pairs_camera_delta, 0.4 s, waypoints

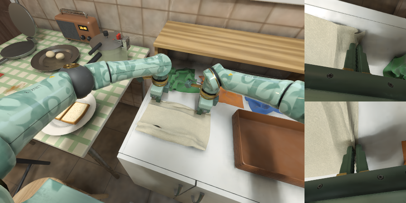R 219 44 641, 1 61 79, 32 -75 58, 6. L 31 -11 684, 0 61 79, 32 -75 58, 2. Base. Head 19 52. Camera 545, 0 -62 -79

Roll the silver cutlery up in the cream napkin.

R: position x=-5 y=-6 z=-25 rotation rx=+3.5 ry=+0.8 rz=-0.7 grip=-1 | L: position x=-3 y=-6 z=-26 rotation rx=+3.9 ry=+0.8 rz=-0.6 grip=+2 | base forward=+0 left=+0 turn_left=+0.0
